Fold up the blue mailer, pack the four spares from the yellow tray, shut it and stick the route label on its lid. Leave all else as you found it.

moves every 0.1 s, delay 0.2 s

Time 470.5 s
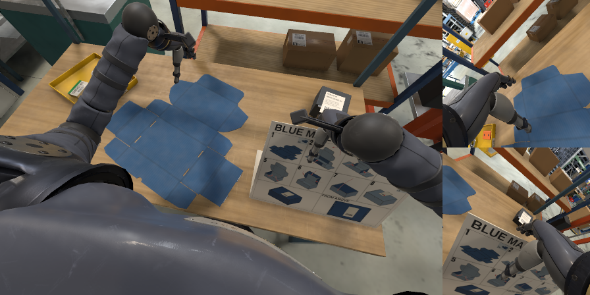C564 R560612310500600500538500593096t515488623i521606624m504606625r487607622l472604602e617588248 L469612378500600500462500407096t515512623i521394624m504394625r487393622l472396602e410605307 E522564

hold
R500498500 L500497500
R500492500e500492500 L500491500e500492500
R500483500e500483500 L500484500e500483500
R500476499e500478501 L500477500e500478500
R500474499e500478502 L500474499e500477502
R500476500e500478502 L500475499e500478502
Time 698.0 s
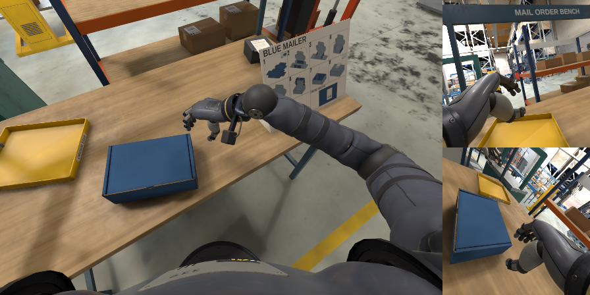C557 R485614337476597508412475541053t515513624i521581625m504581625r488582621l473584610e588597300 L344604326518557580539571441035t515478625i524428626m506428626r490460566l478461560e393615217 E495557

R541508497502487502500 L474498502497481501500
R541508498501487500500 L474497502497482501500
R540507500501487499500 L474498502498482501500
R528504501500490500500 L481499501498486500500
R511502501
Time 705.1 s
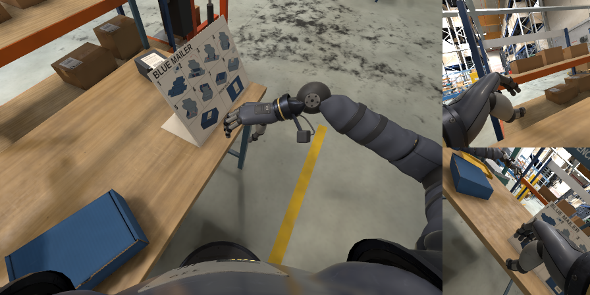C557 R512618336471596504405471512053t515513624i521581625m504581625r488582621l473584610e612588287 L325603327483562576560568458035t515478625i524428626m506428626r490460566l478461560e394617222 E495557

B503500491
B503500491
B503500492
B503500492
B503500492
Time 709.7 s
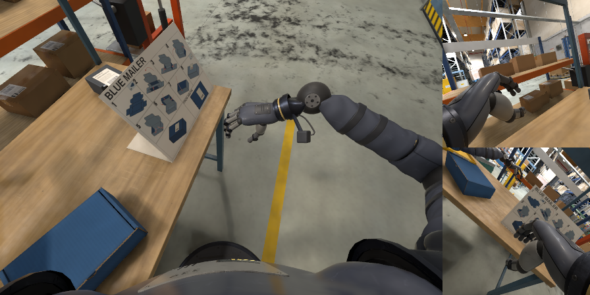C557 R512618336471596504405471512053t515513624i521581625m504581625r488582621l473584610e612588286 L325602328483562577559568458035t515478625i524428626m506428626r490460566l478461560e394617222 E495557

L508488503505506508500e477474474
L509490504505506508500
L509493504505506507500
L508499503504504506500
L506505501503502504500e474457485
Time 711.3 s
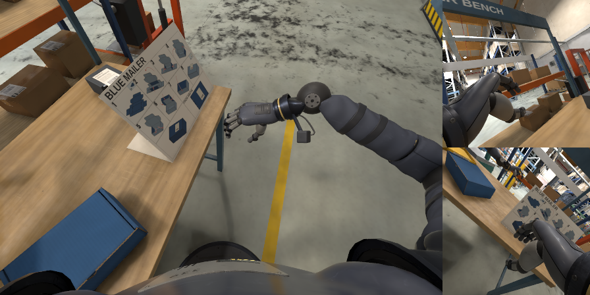C557 R513618336471596504405471512053t515513624i521581625m504581625r488582621l473584610e612588286 L330602329479549584541583462035t515478625i524428626m506428626r490460566l478461560e370580205 E495557

B514500466
R502501502 L501500504 B521499450
L502501505 B526499440
B528498437
L501500500 B526499440
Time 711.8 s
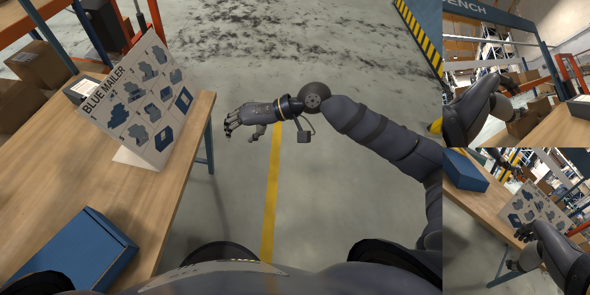C557 R513618336471596504405471512053t515513624i521581625m504581625r488582621l473584610e611588288 L330602330480549585541583462035t515478625i524428626m506428626r490460566l478461560e370580201 E495557

B522499449
B516499464
B508500482
L499499497
R498499498 L498499495
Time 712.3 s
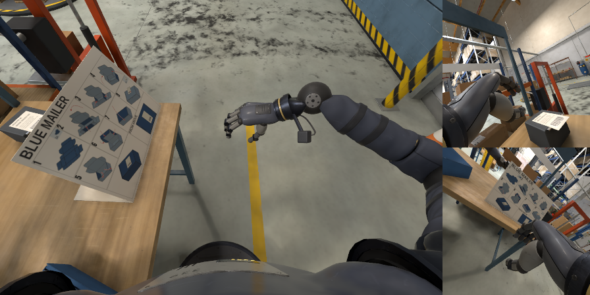C557 R513618336471596504405471512053t515513624i521581625m504581625r488582621l473584610e612588286 L330602330479550584541583461035t515478625i524428626m506428626r490460566l478461560e369580203 E495557

hold
hold
hold
hold
R500499499
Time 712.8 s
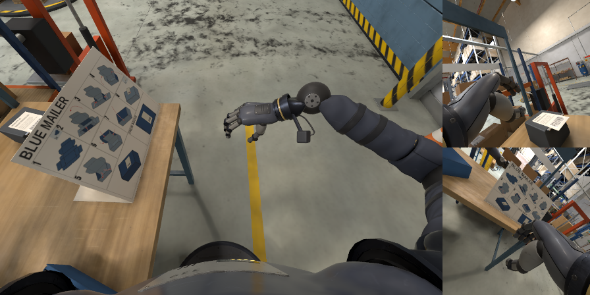C557 R512618336471596504405471512053t515513624i521581625m504581625r488582621l473584610e612588286 L330602329479549584541583462035t515478625i524428626m506428626r490460566l478461560e370581205 E495557

hold
hold
L505515506
L509530511501500501500
L510536512502500502500
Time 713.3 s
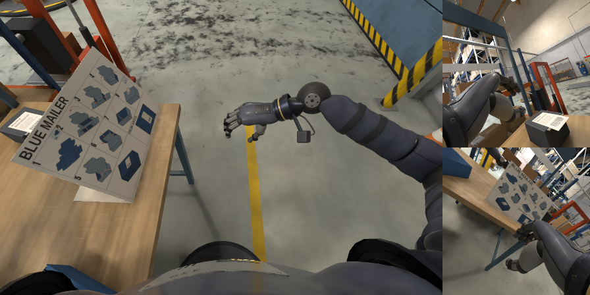C557 R512618336471596504405471512053t515513624i521581625m504581625r488582621l473584610e612588286 L330603330479549585541583462035t515478625i524428626m506428626r490460566l478461560e370581205 E495557

L510536512
L510533513501500501500
L510529514501500501500
L508525514501500502500
L507521515501501502500
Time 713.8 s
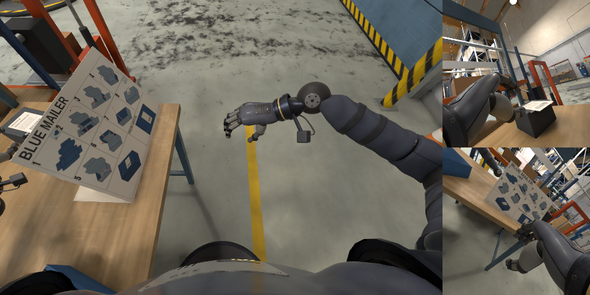C557 R513618336471596504405471512053t515513624i521581625m504581625r488582621l473584610e612588286 L336621337478547586539585464035t515478625i524428626m506428626r490460566l478461560e371590214 E495557

L506518517502501502500
L505514516
L503508510
hold
hold
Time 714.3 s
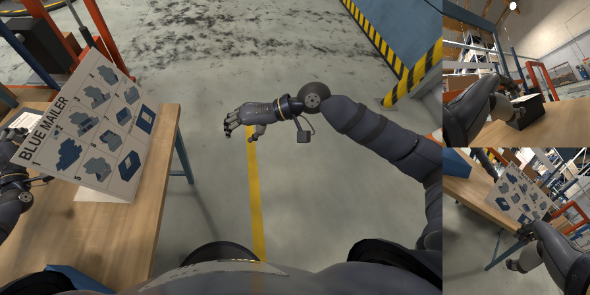C557 R513618336471596504405471512053t515513624i521581625m504581625r488582621l473584610e612588286 L339631345478544587536587466035t515478625i524428626m506428626r490460566l478461560e376599224 E495557

hold
hold
hold
L499500508500500501500
L498500515
L498500518
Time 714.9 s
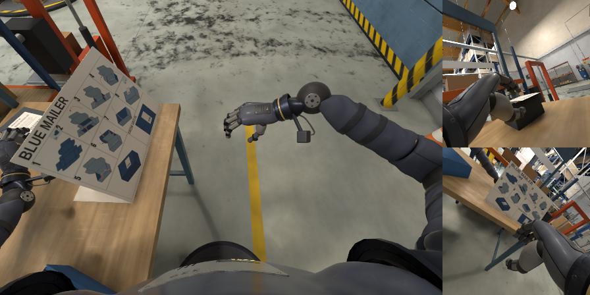C557 R512618336471596504405471512053t515513624i521581625m504581625r488582621l473584610e612588286 L339631345478544587536587466035t515478625i524428626m506428626r490460566l478461560e376600225 E495557

L498501517500501501500
L498501517
L498501515
L499501509
L499500503
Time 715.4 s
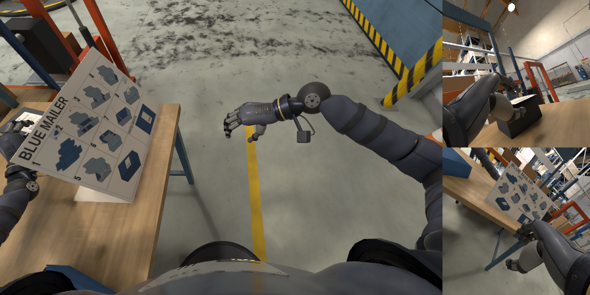C557 R512618336471596504405471512053t515513624i521581625m504581625r488582621l473584610e612588286 L338632354478543587534587465035t515478625i524428626m506428626r490460566l478461560e377602234 E495557

hold
hold
hold
hold
hold
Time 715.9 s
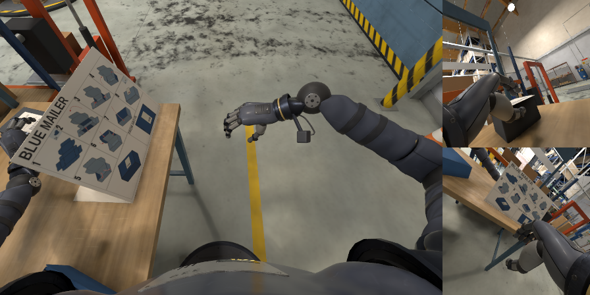C557 R512618336471596504405471512053t515513624i521581625m504581625r488582621l473584610e612588286 L338632357478543587534587465035t515478625i524428626m506428626r490460566l478461560e377602237 E495557

L500499499
L500499499501500500500
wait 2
Lt500495500i500505500m500505500
L500500500t500494500i500506500m500506500
Li500506500m500506500
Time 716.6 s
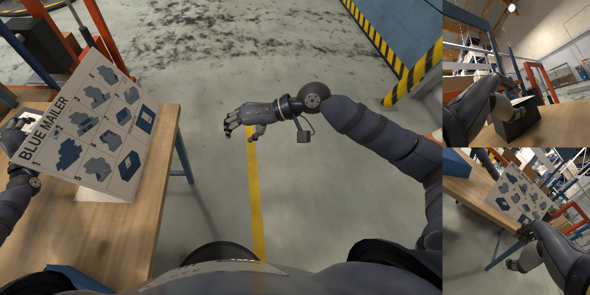C557 R512618336471596504405471512053t515513624i521581625m504581625r488582621l473584610e612588286 L338632356478543588534588466035t515478625i524428626m506428626r490460566l478461560e377602237 E495557

Lt500495500i500507500m500506500
Lt500495500i500506500m500506500
Lt499495500i500507500m500506500
Lt499495499i500507499m500506499
Lt500495499i500507499m500506499
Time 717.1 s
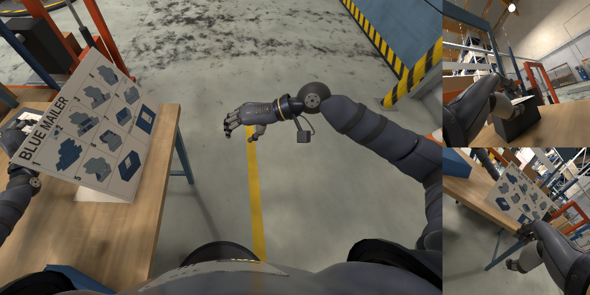C557 R512618336471596504405471512053t515513624i521581625m504581625r488582621l473584610e612588286 L338632356478543588534588466018t516471625i524438626m506437626r490460566l478461560e377602237 E495557

Lt500495500i500506500m500506500
Li500505500m500505500
Lt500497500i500504500m500505500
Lt500499500i500502500m500501500
Lt501494498i499502499m500503498l500500499
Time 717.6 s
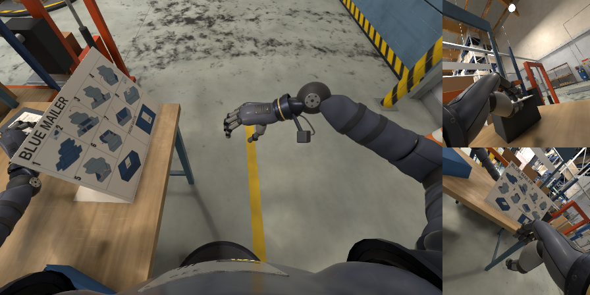C557 R512618336471596504405471512053t515513624i521581625m504581625r488582621l473584610e612588286 L338632356478543588534588466002t515464624i524447626m506446626r490460566l478461560e377602237 E495557

Lt501489496i498504498m500506496r500500497l501500497
Lt501486495i498506497m499508496
Lr500500497l501499497
Lr500500497l501500497
Lm500508496l501500498
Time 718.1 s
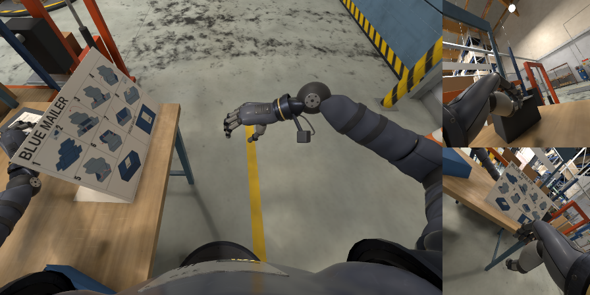C557 R512618336471596504405471512053t515513624i521581625m504581625r488582621l473584610e612588286 L337632356478542588534588466000t515461624i523449625m507447625r490460564l479461558e377602237 E495557

Lr500500497l500500498
L500500500r500500497l500500498
L499495500502500499500l500500498
L498489500504500498500
L496485500505499497500r500499498l500499498
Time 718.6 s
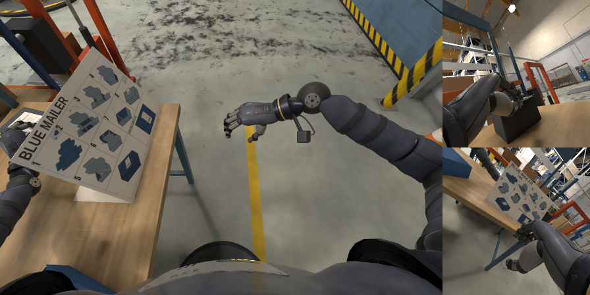C557 R512618336471596504405471512053t515513624i521581625m504581625r488582621l473584610e612588286 L337632356478542588534588466000t515461624i523450625m507447625r490460560l479460554e377602237 E495557

L496484500506499497500t501491497i499505498m499504498e497496501
L495484501506500497500t501494498i499504499m499503499
L493483502506500496500r499499499l500499499
L493482502506500496500t501493498
L494481501506500496500m500503498r499498499
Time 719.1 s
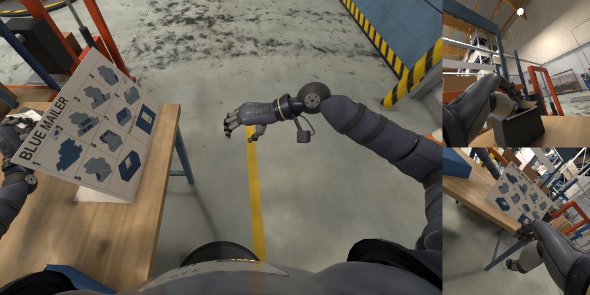C557 R512618336471596504405471512053t515513624i521581625m504581625r488582621l473584610e612588286 L335624357479535591539589475000t515460623i523450625m506449625r491459557l479460551e376601237 E495557

L496478500505500496500i499504498l500499500
L498475499504499496500t501491497i499505498m500504498
L499473495503500496500
L498472490502500496500r500499500
L498471486501500497500t501491497i499506498m499505498
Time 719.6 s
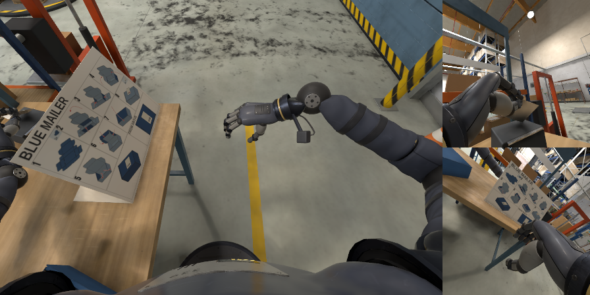C557 R512618336471596504405471512053t515513624i521581625m504581625r488582621l473584610e612588286 L333613357481528594546587484000t515460624i523450625m506449625r490458556l478458551e375599236 E495557

L499473485501500498500e493488480
L500482490501500499500t501490497e495491487
Le498497496
Lt501489496m500505497
Li498506497m500506497
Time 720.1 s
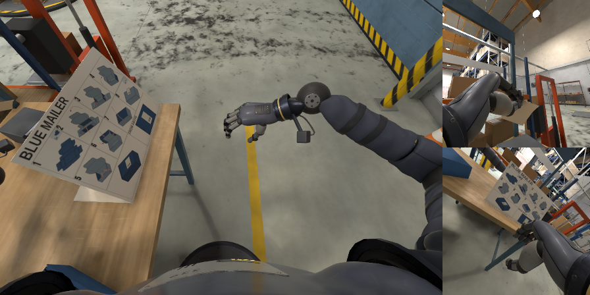C557 R512618336471596504405471512053t515513624i521581625m504581625r488582621l473584610e612588286 L332599351482526595550585486000t515460624i524451625m506449625r490457556l478458551e372594227 E495557

Lt501488496
B499500505
B496500513
B493500523
L499500498 B490500533
